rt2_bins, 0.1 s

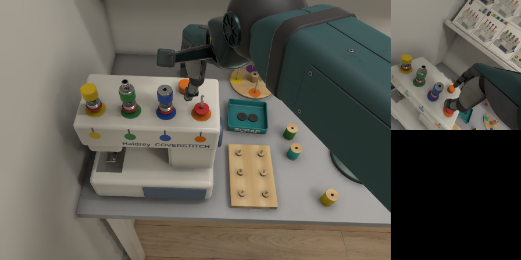R 570 -181 317, 14 14 -98, 81 -59 3, 22, tips 15 21 124, 15 73 125, 6 43 74. Base. Camera 317 71 687, 38 -43 -82, -71 -71 4

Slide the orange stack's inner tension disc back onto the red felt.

0 132 132 125 128 129 131 198 128 128 128 128 128 128 128 128 128 128 128 128
